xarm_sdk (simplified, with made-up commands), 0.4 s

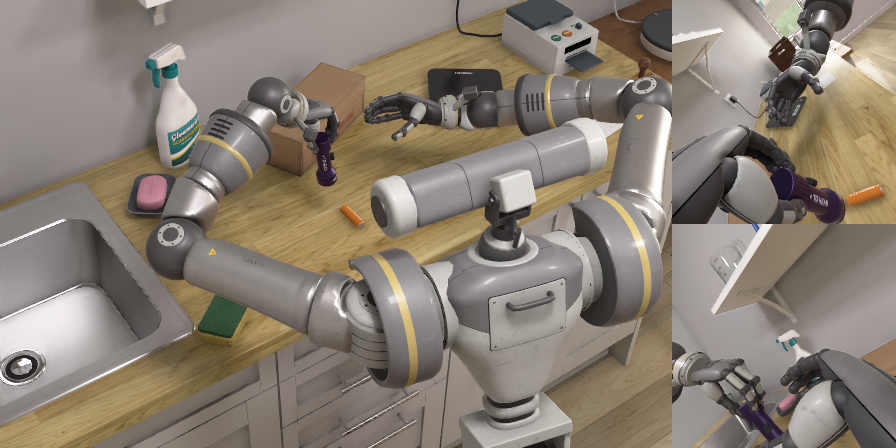R 639 -7 218, -35 93 -15, 91 37 17, 62, tips 13 2 105, 18 77 105, 3 77 105, -10 77 102, -24 79 90. L 638 113 207, 9 -12 -99, -52 84 -15, 25, tips 12 -20 104, 20 -57 105, 5 -59 105, -8 -36 47, -18 -35 42. Camera -750 573 1335, 70 -24 -67, -34 -94 -1
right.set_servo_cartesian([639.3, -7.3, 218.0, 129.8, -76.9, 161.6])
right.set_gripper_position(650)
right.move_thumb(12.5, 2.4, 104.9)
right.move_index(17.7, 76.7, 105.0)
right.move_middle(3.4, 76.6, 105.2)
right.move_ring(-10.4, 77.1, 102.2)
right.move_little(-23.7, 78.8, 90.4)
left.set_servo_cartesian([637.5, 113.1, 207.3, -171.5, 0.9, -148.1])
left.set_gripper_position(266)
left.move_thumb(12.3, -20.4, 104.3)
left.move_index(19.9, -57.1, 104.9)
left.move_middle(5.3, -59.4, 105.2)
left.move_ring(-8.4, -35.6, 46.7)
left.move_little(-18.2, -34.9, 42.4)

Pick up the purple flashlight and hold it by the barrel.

right.set_servo_cartesian([639.4, -7.5, 217.7, 129.8, -76.9, 161.6])
right.set_gripper_position(655)
right.move_thumb(12.7, 2.1, 104.9)
right.move_index(17.7, 76.8, 105.0)
right.move_middle(3.4, 76.8, 105.3)
right.move_ring(-10.4, 76.9, 102.2)
right.move_little(-23.6, 79.5, 90.0)
left.set_servo_cartesian([633.5, 103.2, 220.6, -170.2, 2.9, -165.7])
left.set_gripper_position(109)
left.move_thumb(13.6, -40.6, 98.2)
left.move_index(18.7, -48.0, 102.3)
left.move_middle(5.0, -47.9, 101.2)
left.move_ring(-8.9, -35.1, 47.2)
left.move_little(-17.7, -34.1, 43.0)
